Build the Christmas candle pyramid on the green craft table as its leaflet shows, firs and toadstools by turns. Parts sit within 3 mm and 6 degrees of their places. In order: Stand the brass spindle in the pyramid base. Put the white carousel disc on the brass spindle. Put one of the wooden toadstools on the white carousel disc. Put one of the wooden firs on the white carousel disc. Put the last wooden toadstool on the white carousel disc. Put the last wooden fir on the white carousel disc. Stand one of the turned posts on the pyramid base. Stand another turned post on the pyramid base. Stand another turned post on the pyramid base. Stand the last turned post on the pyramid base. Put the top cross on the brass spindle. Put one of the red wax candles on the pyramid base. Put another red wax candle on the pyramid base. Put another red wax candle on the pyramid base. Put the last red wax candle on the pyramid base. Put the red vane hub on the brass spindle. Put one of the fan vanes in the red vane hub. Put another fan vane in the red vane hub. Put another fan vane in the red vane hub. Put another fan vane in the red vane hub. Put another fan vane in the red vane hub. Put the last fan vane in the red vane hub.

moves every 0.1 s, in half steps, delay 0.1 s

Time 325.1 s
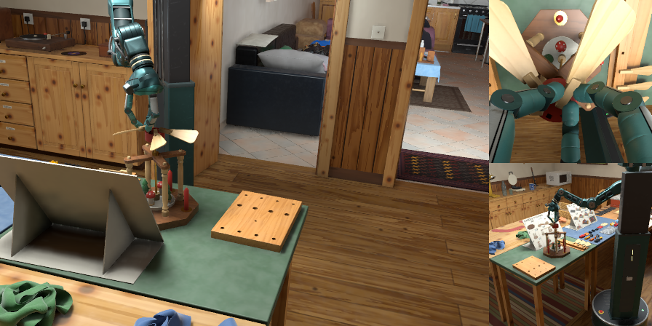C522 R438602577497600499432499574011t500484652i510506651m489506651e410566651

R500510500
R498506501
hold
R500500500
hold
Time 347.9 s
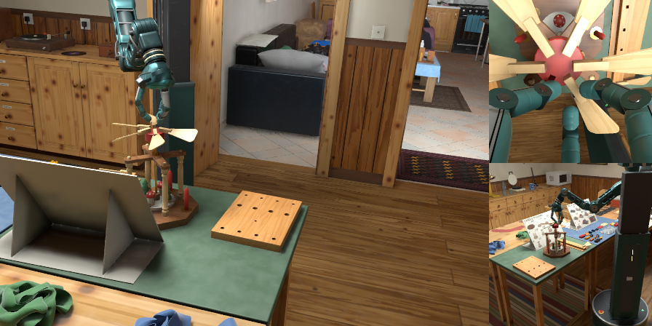C522 R443597590494600502433495574023t500480653i517510652m482510653e414570656

R452484524500484500500
R430496535501476497500
R415510547501472497500
R411522553501468497500
R414536556504466499500
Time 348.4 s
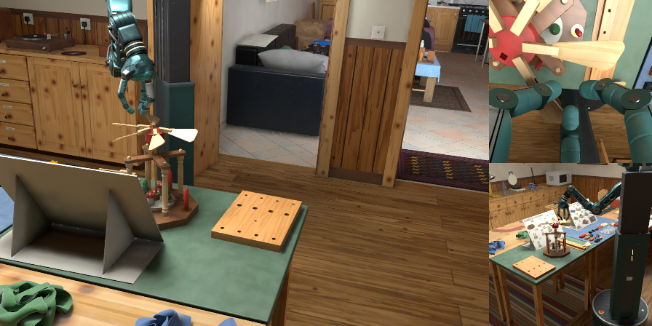C522 R425597600496600500419497559023t500480653i517510652m482510653e402579662

R421548557504466499500
R432560559502464499500
R445570559502462499500
R460580560502462499500
R473586559503462497500
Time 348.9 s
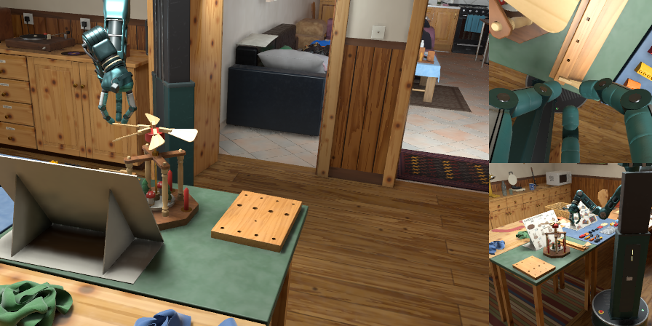C522 R409614615497600500404497529023t500480653i517510652m482510653e392590676

R485590557501460497500
R494592553501458497500
R504594552502458499500
R508594550500460500500
R510592545499462498500
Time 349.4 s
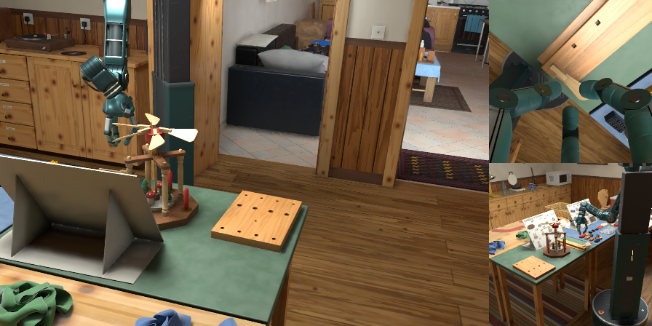C522 R408638629498600500400498493023t500480653i517510652m482510653e391597692

R510586537499468498500
R507568523499478498500
R504548511
R501526504500496500500
hold
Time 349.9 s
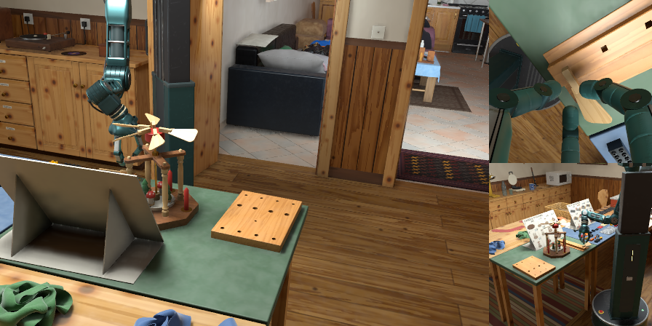C522 R410654635500600499403500476023t500480653i517510652m482510653e391598697

hold
hold
hold
R501518502
R501534502502502499500
R501540504
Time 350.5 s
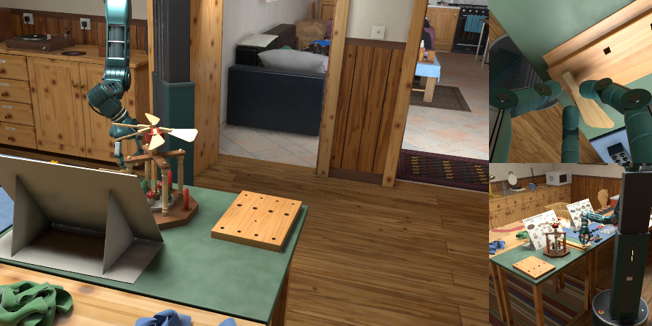C522 R410657635500600500403500476023t500480653i517510652m482510653e391598697

R501534502
R501520502
R500506500
R500500500
hold
Rt500503500i498499500m503498500
Rt500505500i496498500m505497500
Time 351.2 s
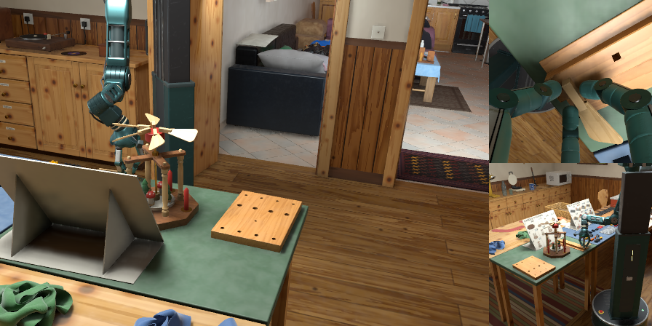C522 R410662635500600500403500476022t500481653i517510652m483510653e391598697

Rt500505500
Rt500505500i496498500m505497500
Rt500502499i497499499m503498499
Rt500504497i493496496m507496496
Rt500504497
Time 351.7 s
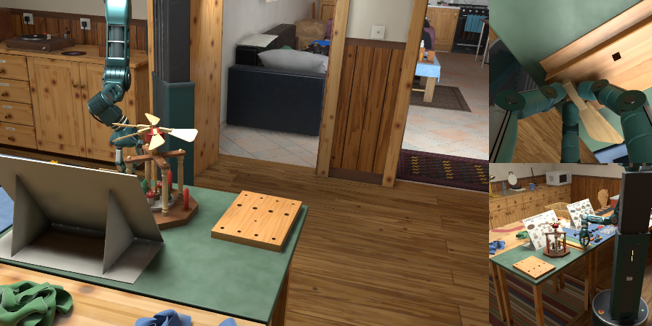C522 R410662635500600500403500476013t500486652i514508653m488507653e391598697

Rt500505498i492495496m507496496
hold
hold
hold
R500478500
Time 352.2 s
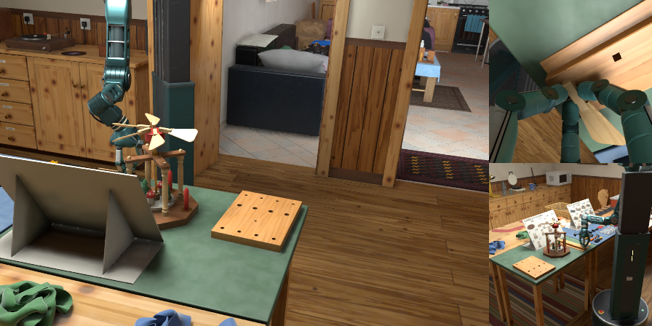C522 R410662635500600500403500476010t500488651i515508653m490506651e391598697

R500460500
R506456500500498500500
R520464501500496500500
R547472500500490500500
R575478500500482500500
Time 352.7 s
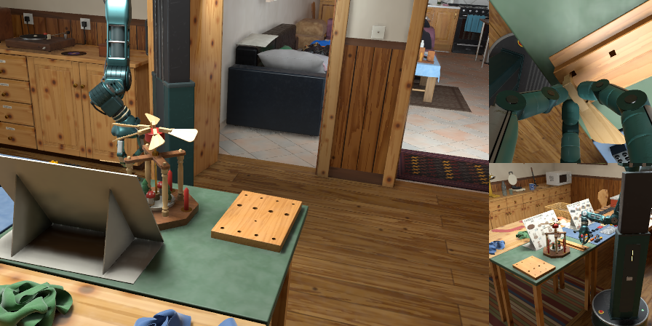C522 R414653635500600500404500473009t500488651i515509653m491505651e392598696

R598482500502474499500
R610486502501468497500
R614492502501460497500
R615496504501452497500
R609500506499444498500
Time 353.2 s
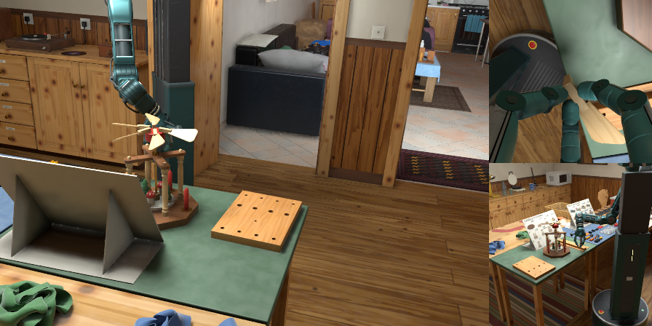C522 R442650635500600501417501444009t500488651i515509653m491505651e403594686

R597506509499436498500
R576510510501432497500
R559512508501430497500
R539512507499430498500
R528512507499428498500
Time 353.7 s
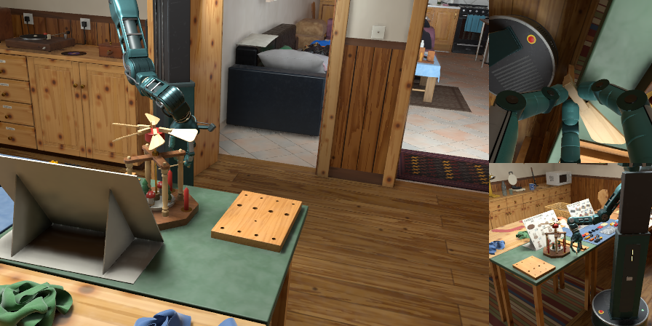C522 R461652637501600501464501407009t500488651i515509653m491505651e419584675

R519510506501428497500
R513506501501430497500
R507502497499430498500
R504498492499428498500
R502492489499428498500
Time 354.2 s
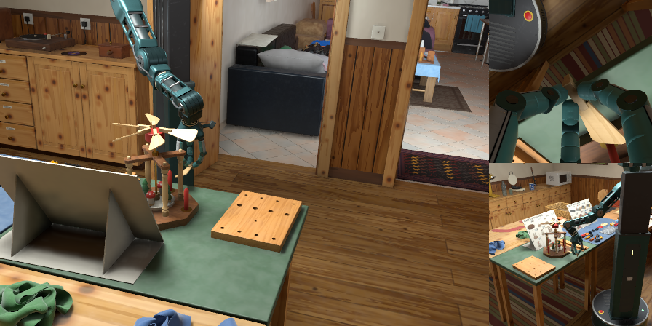C522 R464654637502600502528501404009t500488651i515509653m491505651e430573668

R499484481499430498500
R500474472497430499500
R501462463497428499500
R502448454499428498500
R502436444499428498500
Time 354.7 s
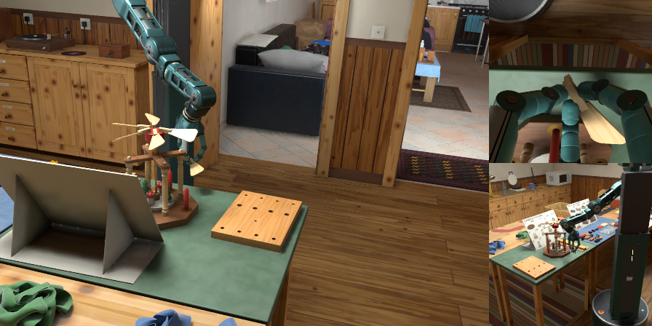C522 R464646629503600502580499440009t500488651i515509653m491505651e437563664

R503424435497430499500
R501418429497430499500
R499414428497432499500
R496412427497432499500
R492412428497430499500
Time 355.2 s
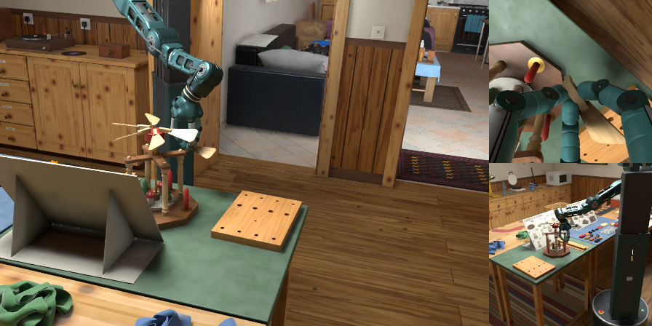C522 R464625611503600502600497499009t500488651i515509653m491505651e438556660

R487414430497428499500
R481422439497428499500
R477430444497430499500
R471438451499430498500
R466444455499428498500
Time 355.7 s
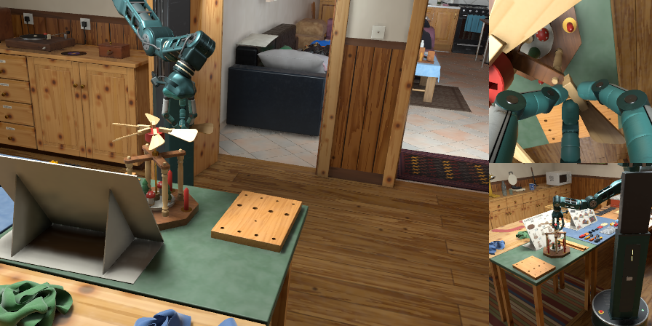C522 R459605595503600503581496559009t500488651i515509653m491505651e434557657

R466450461497428497500
R466458466497430497500
R467472474497440499500
R471486481497454499500
R483506489499472498500
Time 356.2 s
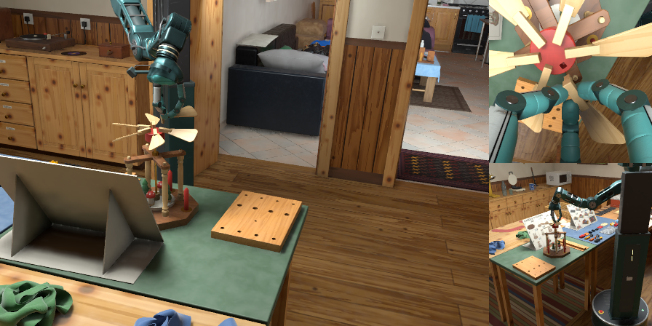C522 R451595586503600503537496593009t500488651i515509653m491505651e426562655

R492518495499486498500
R498516501
R500508500
hold
hold
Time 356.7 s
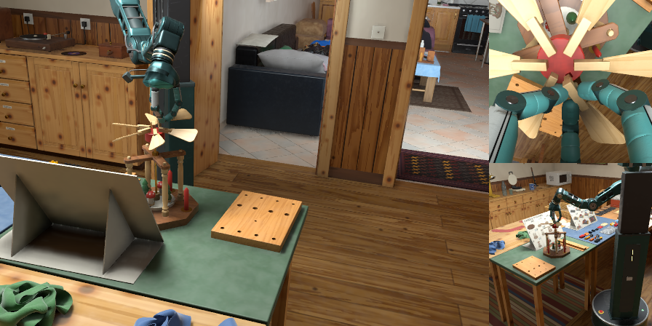C522 R450598586504600503531496595009t500488651i515509653m491505651e424563655

R503500501503502503500
R504502500507504506500
R504504500507504506500
R502504499504504505500
R502504499503502503500
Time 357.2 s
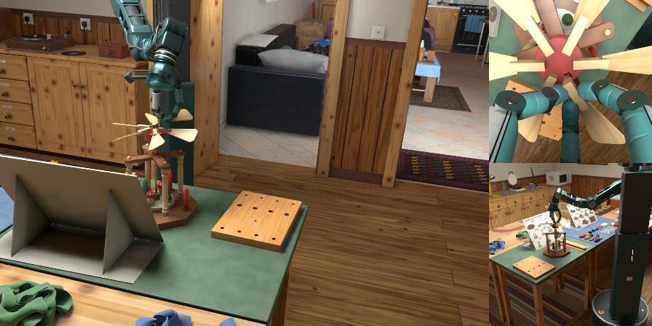C522 R450599586500600507533494594009t500488651i515509653m491505651e426560654

hold
R501504502501500502500
R501506502
R500508500
R500506500
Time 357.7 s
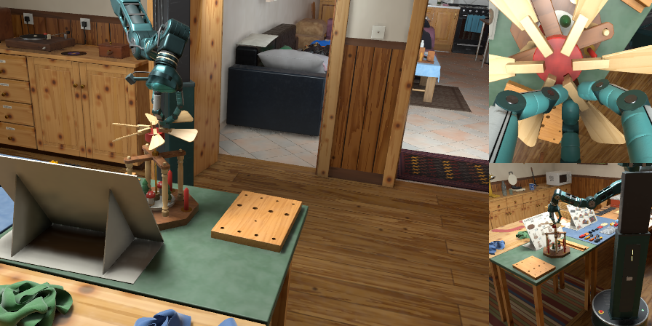C522 R451600586499600508534493594009t500488651i515509653m491505651e426559653

R498504501
hold
hold
hold
hold
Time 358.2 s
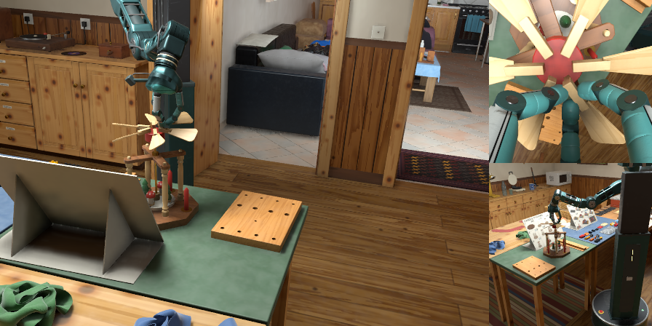C522 R450601586499600508534493594009t500488651i515509653m491505651e426560654

hold
R500504500
R500508500500498500500
R501510502
R501508502
R501506502
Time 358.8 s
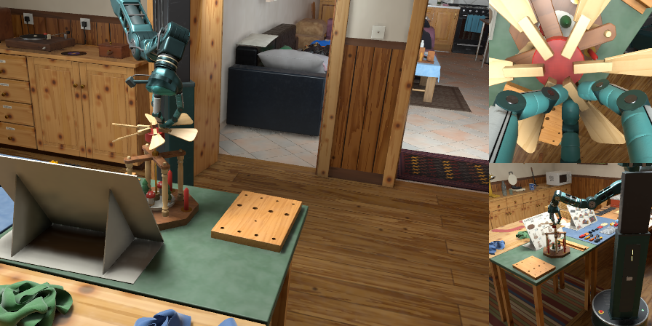C522 R451602586499600508533493594009t500489651i515509653m491505651e426560654

hold
hold
hold
Rt500501501i502501500m498501500
Rt500502501
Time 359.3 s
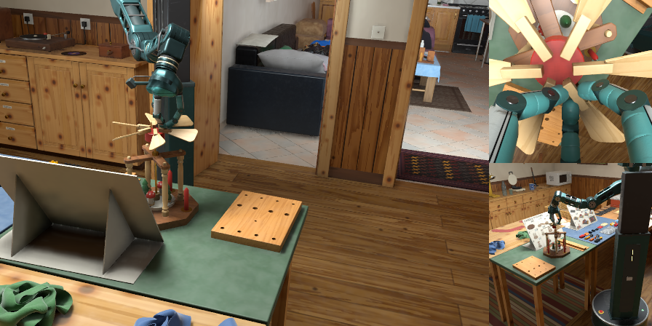C522 R451603586499600508533493594010t500489651i516509653m491505650e426560654

Ri502501500
Rt500499501i502501500m498501500
Rt500496502
Rt500496501i502501500
hold
